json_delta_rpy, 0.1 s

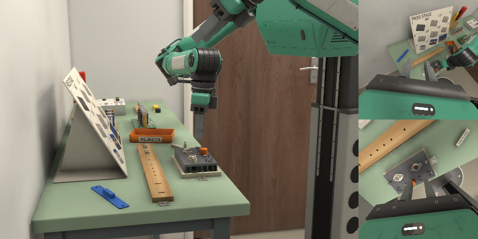R 481 37 94, 6 -5 -100, -59 -81 0, 30. L 590 246 372, 43 -63 -65, -82 -57 1, 34. Base. Camera 1066 1077 388, -44 -87 -21, -89 45 -1

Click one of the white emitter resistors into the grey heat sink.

{"right": {"position": {"x": 1.3, "y": -24.0, "z": 5.1}, "rotation": {"roll": -2.3, "pitch": -2.7, "yaw": 0.5}}, "left": {"position": {"x": -6.6, "y": -19.3, "z": -13.9}, "rotation": {"roll": 0.0, "pitch": 0.1, "yaw": -1.4}}}
